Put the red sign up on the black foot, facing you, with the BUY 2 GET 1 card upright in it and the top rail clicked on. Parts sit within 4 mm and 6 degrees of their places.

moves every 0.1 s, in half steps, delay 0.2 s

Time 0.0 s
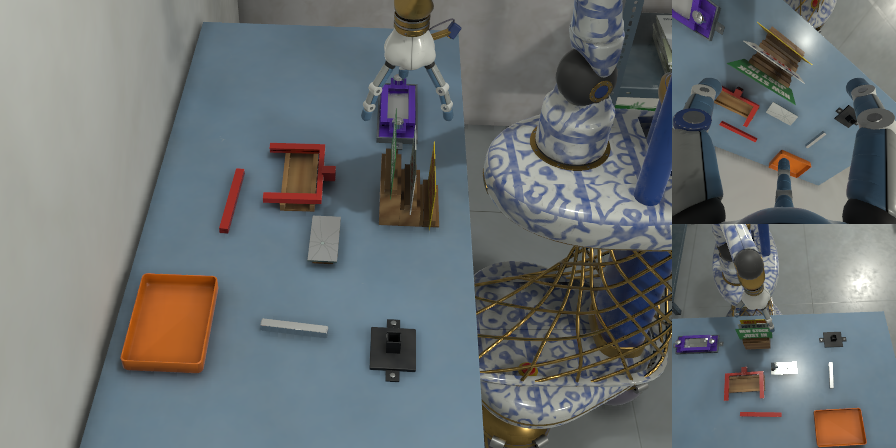C545 R530747579500600500501500400142t500418647i571541647m429541647e606670604

hold
R500498500t500506500i495497500m505497500
R500496500t500512500i490494500m510494500
Rt500511500i490494500m510494500
Rt500509499i491495499m509495499
Rt500506500i491495500m509495500
Rt500505500i490495500m510495500
Rt500506500i490494500m510494500
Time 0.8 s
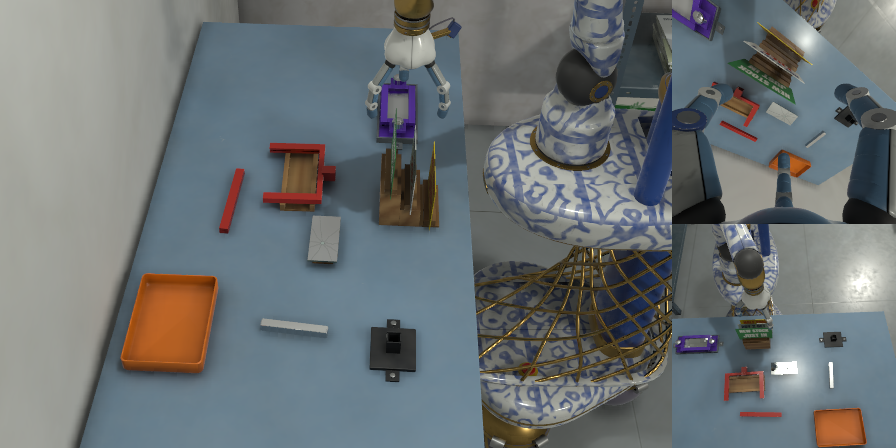C545 R530746579500600500501500400121t500431647i559534647m441534647e606670604

Rt500507500i490494500m510494500
R500496500t500508500i490494500m510494500
R500484500t500508500i490494500m510494500e500486500
R500470500t500508500i490494500m510494500e500468500
R500458500t500508500i490494500m510494500e500458500
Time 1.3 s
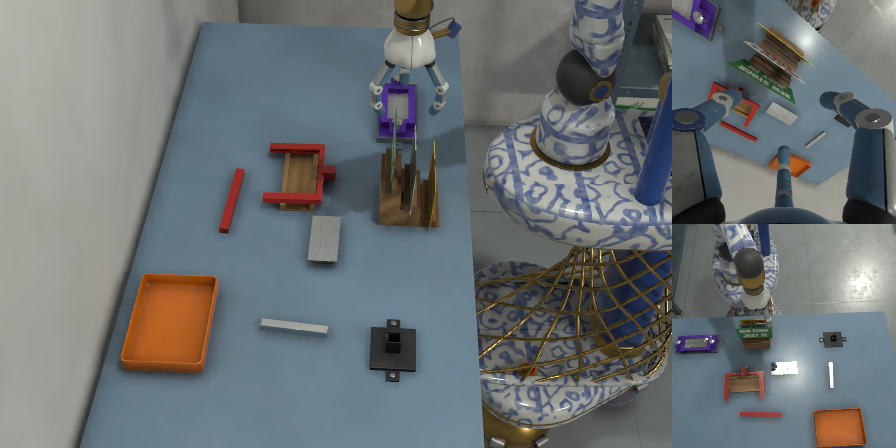C545 R530746579500600500501500400092t500441647i544526647m456526647e606670604

R500448500t500508500i489494500m511494500e502458500
R500450500t500511500i489494500m511494500e502460500
R500456500t500512500i490495500m510495500e500460500
R500462500t500512500i495497500m505497500e500460500
R500460500t500512500i497498500m503498500e500460500
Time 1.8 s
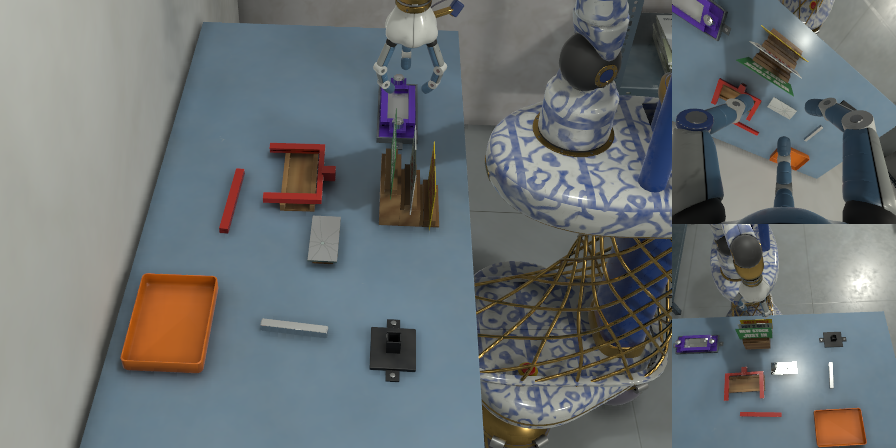C545 R530735579499600500501500400059t500455647i529517647m471517647e607660604

R500462500t500501499i497498499m503498499e500460500
R500460502t500506498i489494496m511494496e500460500
R500462502t500515494i479488489m521488489e500460500
R500464500t500504501i502501501m498501501e498458500
R500476500t500500502e498464500
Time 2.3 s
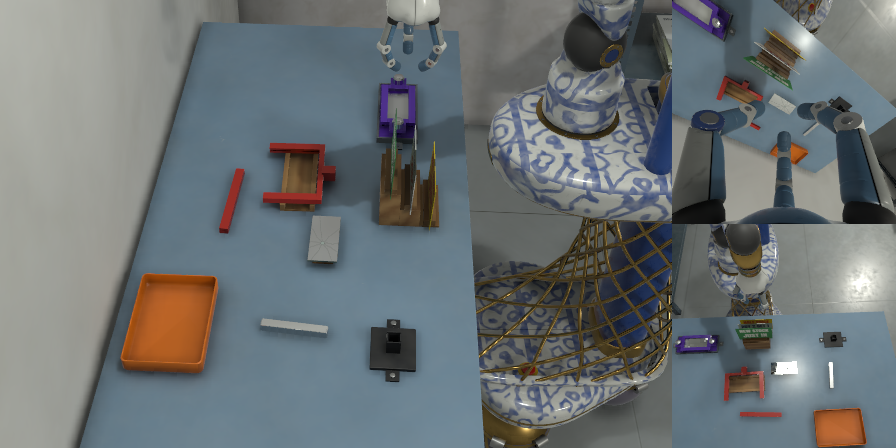C545 R530724579500600500501500400038t500467646i521512646m479512646e607650604

R500492500t500496503
Ri506503502m494503502
hold
hold
hold
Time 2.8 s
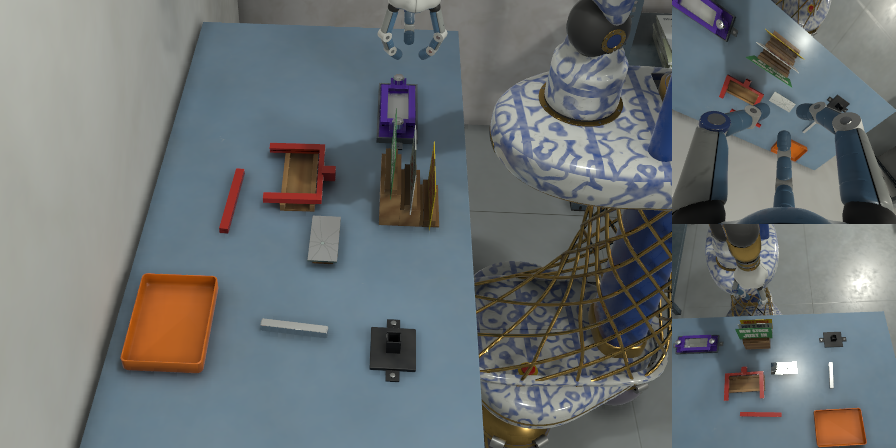C545 R530719579500600500501500400036t500473646i522513647m478513647e606643604

B500501500
B499507498
B499516496
B498526494
B498534492
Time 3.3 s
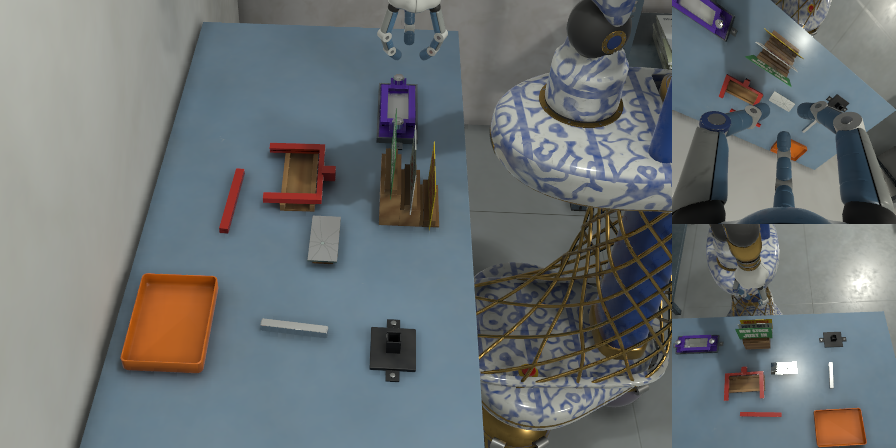C545 R530719578500600499501499400037t500473647i523513647m477513647e606643603

B497539490
B497540489
B497540489
B498537491
B498531493
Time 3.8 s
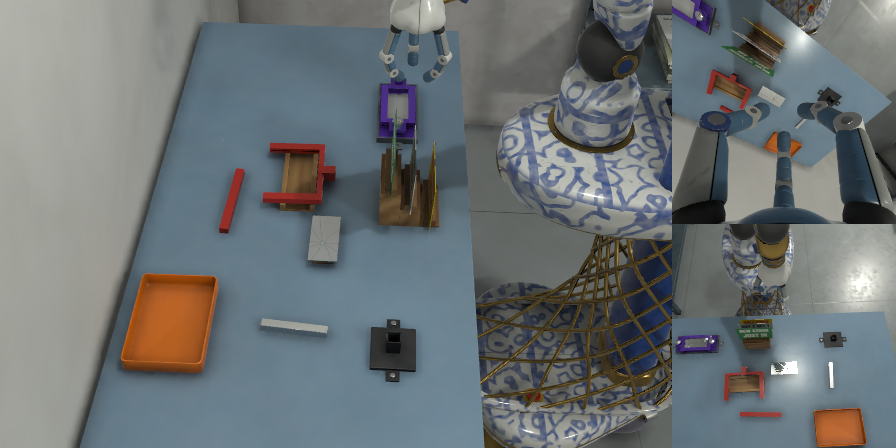C545 R530719561500600500498500400037t500473647i523513647m477513647e608643586

B498523494
B499513496
hold
hold
hold
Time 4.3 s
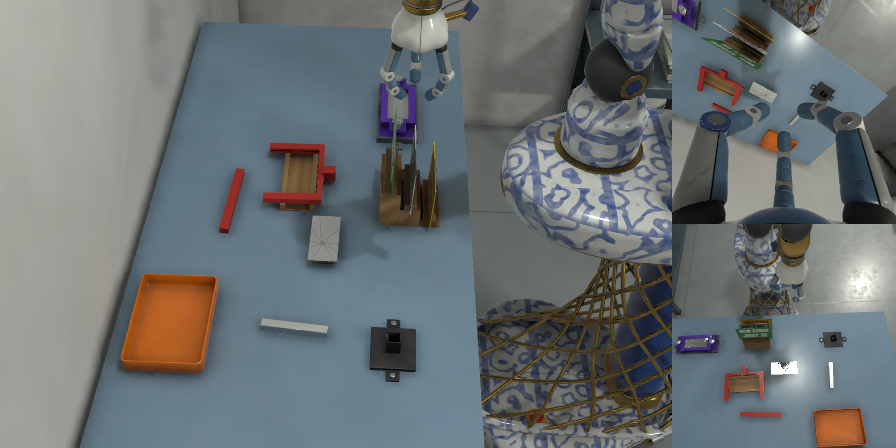C545 R530719551499600500495500400037t500473647i523513647m477513647e608643572

hold
hold
hold
R489518487
R475540472
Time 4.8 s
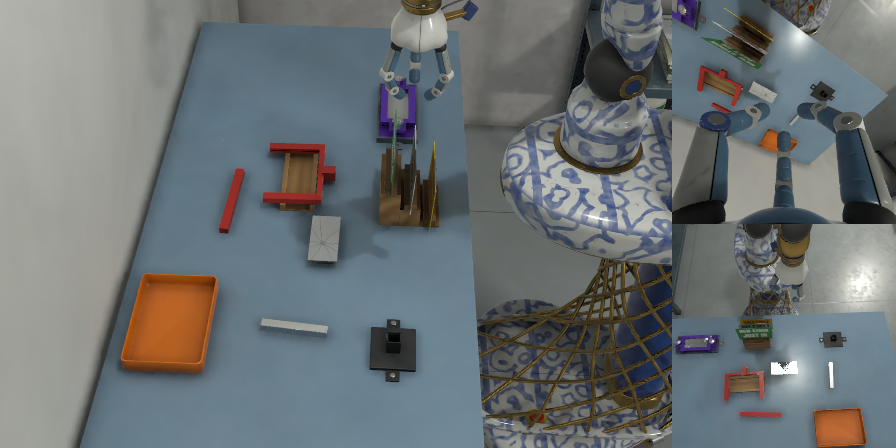C545 R530719551500600500495500400037t500473647i523513647m477513647e608643572

R464560463500502500500
R460574460
R460584456500502500500
R457588454500504502500
R457586454
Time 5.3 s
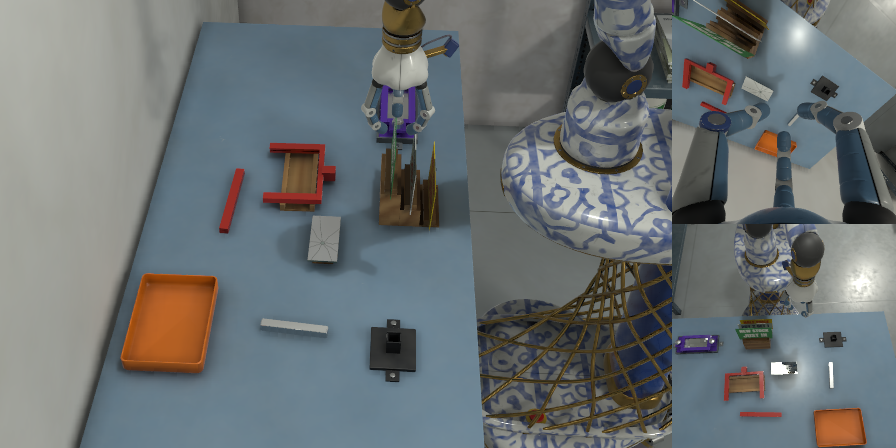C545 R522733543500600500494500400037t500473647i523513647m477513647e597645568

R457586454498502502500
R456586456498502502500
R455586454500504502500
R455586452
R455584452498502502500
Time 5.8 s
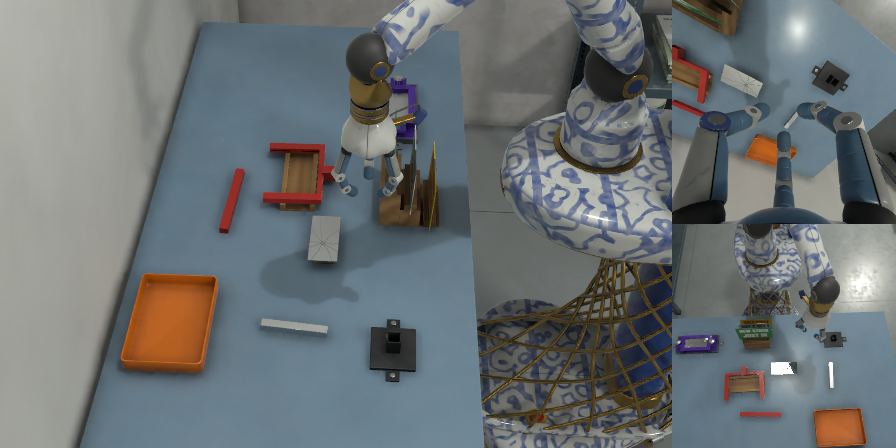C545 R511757530501600500491500400037t500473647i523513647m477513647e578654559

R455584452498502502500
R453584452498504502500
R453584452
R453584452500502502500
R457578454500502504500
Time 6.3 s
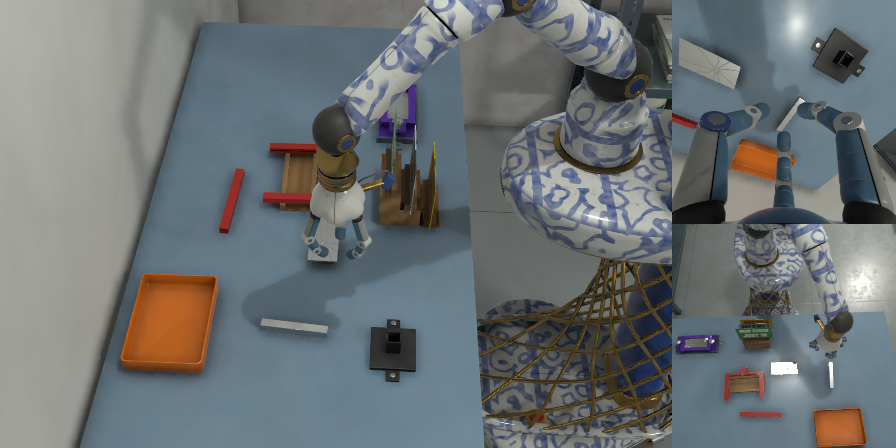C545 R499780517501600500488500401037t500473647i523513647m477513647e560671549

R462572459498502504500
R471556471498502502500
R482540484
R491522491
R496508496
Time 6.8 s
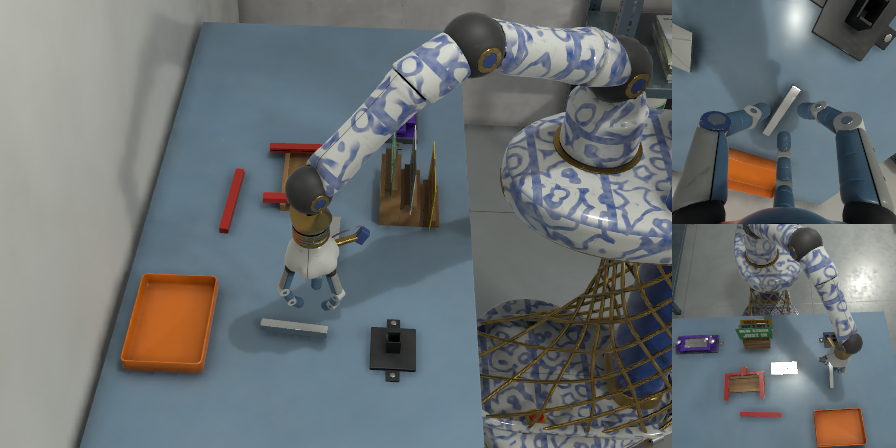C545 R489799507501600500487501401037t500473647i523513647m477513647e549692540

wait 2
R500500500
hold
R498502500
R488518497
R477538494
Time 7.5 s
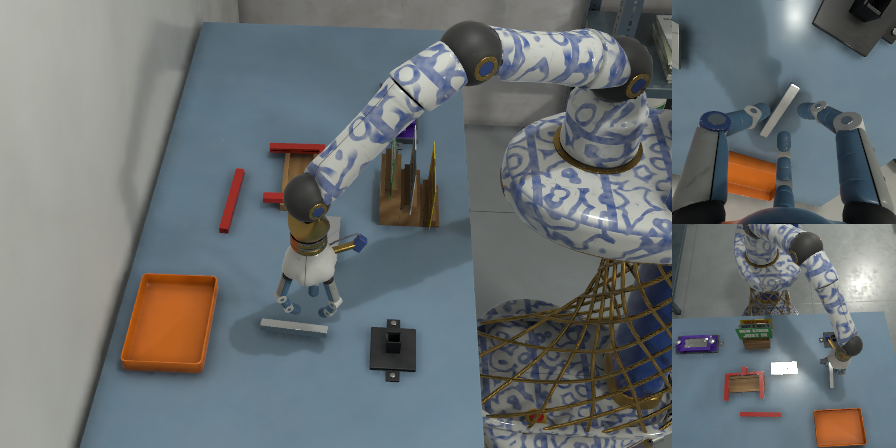C545 R488801506500600500487500401037t500473647i523513647m477513647e548695539

R475554492
R479562494500502502500
R488554497
R496538498
R498518500
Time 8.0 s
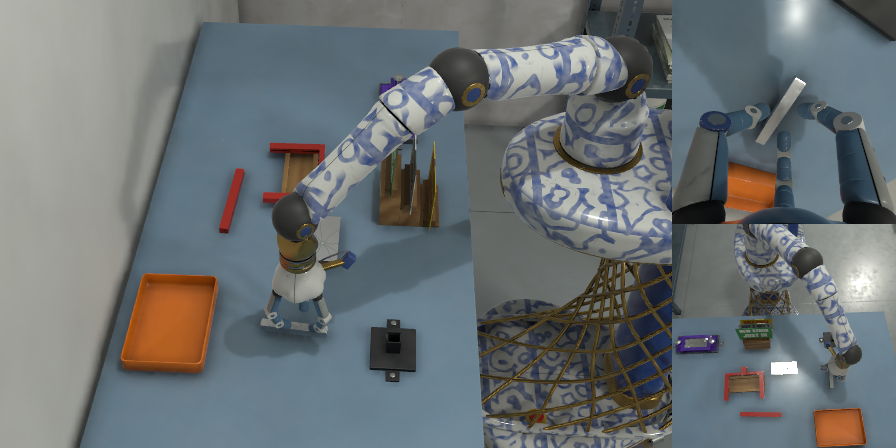C545 R483812505501600500486500401037t500473647i523513647m477513647e545707538

R500506500
hold
Rt500503500i497499500m503499500
Rt500508500i492496500m508496500
Ri495497500m505497500
